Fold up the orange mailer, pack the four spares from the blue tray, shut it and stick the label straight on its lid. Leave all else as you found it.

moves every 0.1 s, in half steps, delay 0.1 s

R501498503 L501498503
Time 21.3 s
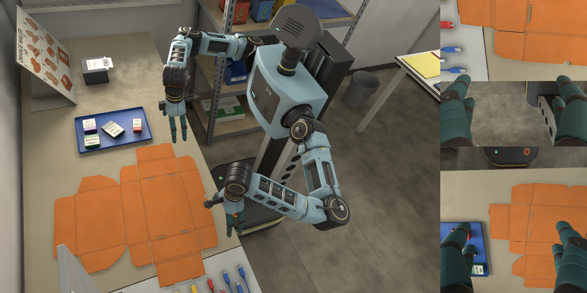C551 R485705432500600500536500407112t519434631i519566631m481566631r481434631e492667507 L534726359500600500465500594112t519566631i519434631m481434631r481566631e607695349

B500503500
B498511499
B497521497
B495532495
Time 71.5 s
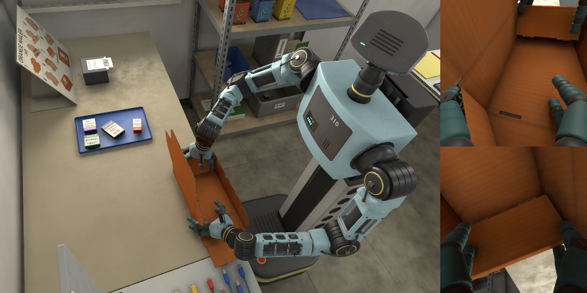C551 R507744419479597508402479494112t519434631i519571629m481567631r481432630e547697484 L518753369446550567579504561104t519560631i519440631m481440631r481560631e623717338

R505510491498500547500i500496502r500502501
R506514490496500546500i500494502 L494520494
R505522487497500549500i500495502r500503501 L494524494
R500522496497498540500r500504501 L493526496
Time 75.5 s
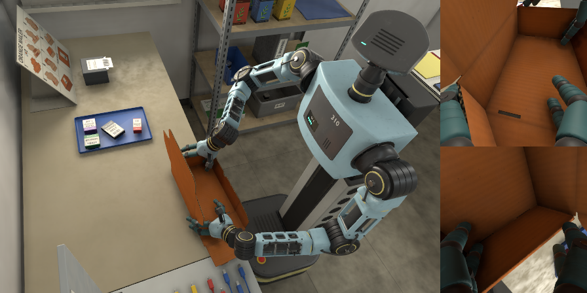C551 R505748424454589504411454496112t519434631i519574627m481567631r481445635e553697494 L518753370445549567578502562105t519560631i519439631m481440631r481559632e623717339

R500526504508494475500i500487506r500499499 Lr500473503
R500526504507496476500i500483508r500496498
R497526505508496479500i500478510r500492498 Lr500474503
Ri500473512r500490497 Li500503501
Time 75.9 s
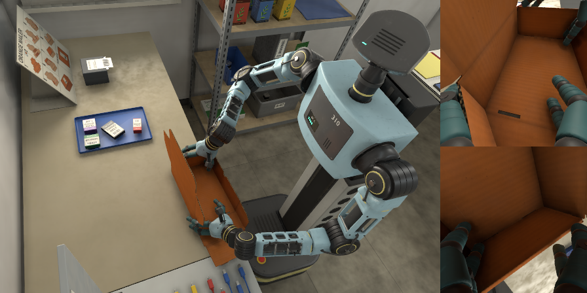C551 R506749424460592503408460495112t519434631i519582623m481567631r481446635e553697494 L518753370445549567578502562105t519560631i519439631m481440631r481558632e623717339

Ri500469513r500489497 Lr500475503
Ri500465514r500490496
Ri500462514r500490496 Lr500476502
Ri500458514r500491496
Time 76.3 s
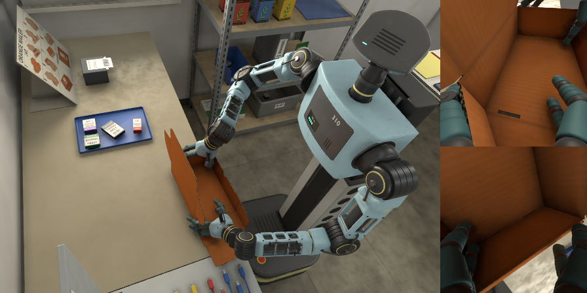C551 R506749425460592503408460494112t519434631i519582623m481567631r481439633e553697494 L518753370445549567578502562104t519560631i519440631m481440631r481558632e622717339

Ri500455514r500491496 Lr500477502
R499522502i500453514r500491496 Li500502500
R497512498508500486500i500450513 Lr500477503
R491500495506502490500i500448513 Lr500478503
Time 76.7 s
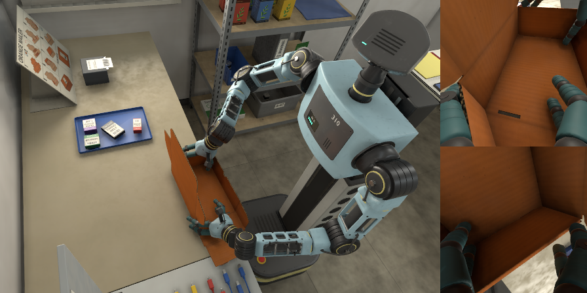C551 R505748425459591503409460494112t519434631i519579624m481567631r481435631e553696494 L518753370445549567578502563103t519560631i519440631m481440631r481559631e623717339

R487490490507504492500i500446511r500494497
R486482487i500448509r500498499 Lr500478503
R493472484507500481500i500451507r500503502 Lr500478503
R499462481506492469500i500457504r500505502
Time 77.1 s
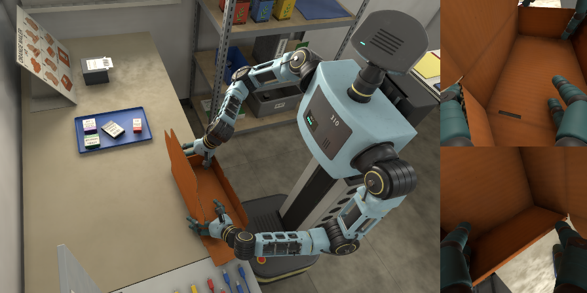C551 R503744424460591506409460496107t519434631i519558634m481567631r481429629e550696492 L517754370445549567578502562102t519560631i519441631m481440631r481560631e623718339

R504460481507486460500i500464502r500505502 Li500499500
R500464484508482458500i500477500 Lr500478503
R496464486507480460500i500522498
R496466491506478462500t500505500i500526496m500494500r500507501
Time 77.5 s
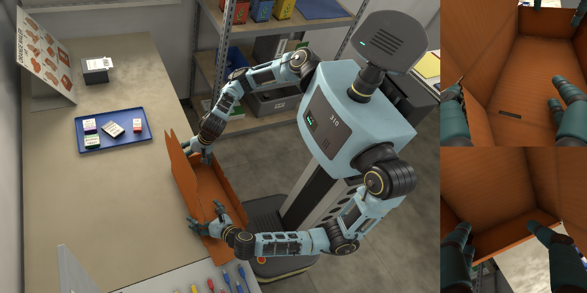C551 R504738422476597506403477488075t519434631i519526636m481567631r481434631e547695488 L517754370445549567578502562103t519560631i519440631m481440631r481560631e623718339

R494478503505470468500t500507501i500522495m500494501r500505501 Lr500478504
R493494517502464473500t500505502i500502496m500490503r500510503
R490506529500460479500t500504500i500507497m500496500r500504500
R491516532498460483500t500502499m500498499r500503499 Lr500478504
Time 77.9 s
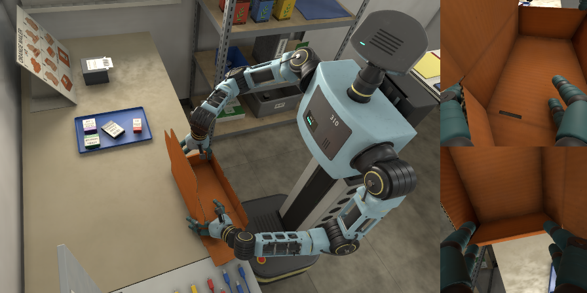C551 R504735424494600506405496469090t519441633i519547632m481558633r481442633e543691486 L517754370445549567578502563104t519560631i519440631m481440631r481560631e623717339

R493544524500470488500t500501498m500500498
R496576511t500502499m500498499r500502499
R499600502t500503500m500497500r500503500
R499608497t500506501i500491501m500491502r500509502 Li500499500
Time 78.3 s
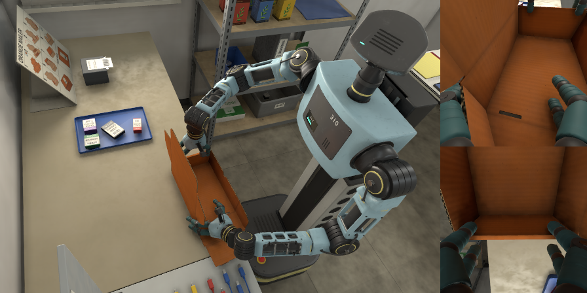C551 R503745427498600505410501456094t519444631i519554631m481557631r481444631e545692488 L517753370445549567578502562104t519560631i519440631m481440631r481560631e623717339

R499590497t500514502i500478501m500479502r500521502
R499568497t500502500i500496500m500497500r500504500
R499548497t500497499i500507499m500504498r500495498
R499540497m500510498 L501524491r500479504
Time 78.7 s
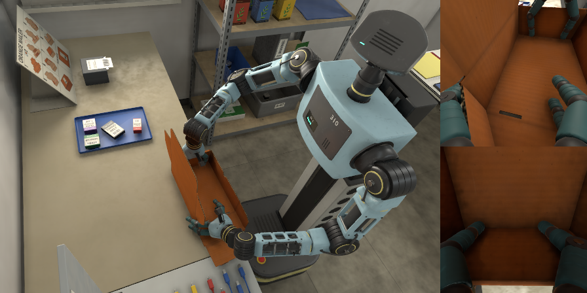C551 R503756427498600505410500456075t519451632i519542632m481546633r481455633e546695486 L517753370445549567578502562105t519560631i519439631m481440631r481560631e623717339

R500534500t500496499i500513499 L500508493i500501500
Ri500514499 L499490486485502510500r500480503
Rt500498500i500515499 L512484456485496510500
Rt500498500i500517498 L525482425485490510500r500486501
